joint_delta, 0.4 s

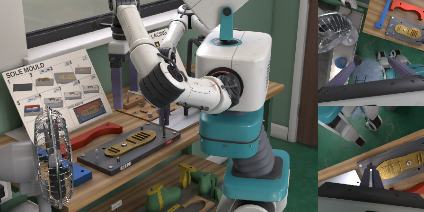R joints 107 42 -112 133 -88 74 143, 312 -148 83, 0 0 -100, 82 57 0, 9. L joints 144 65 -100 114 -51 115 -124, 301 300 359, 0 0 -100, 0 -100 0, 128. Torso joints 336. Base. Camera -152 1599 887, 25 -89 -38, -97 -26 -1

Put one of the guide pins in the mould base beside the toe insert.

R495503495503486495503491 B500500500
